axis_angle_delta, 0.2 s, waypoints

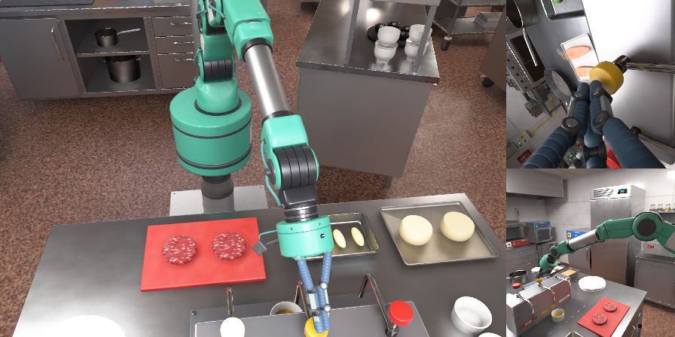R 184 -1075 1199, 10 -69 -72, -44 62 -65, 2. Camera 17 -1419 1894, 9 75 -65, 99 -11 0

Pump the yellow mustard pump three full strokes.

position: 0.0 0.0 0.4; rotation: 1.00 0.00 0.02 0.7; gripper: 0.0
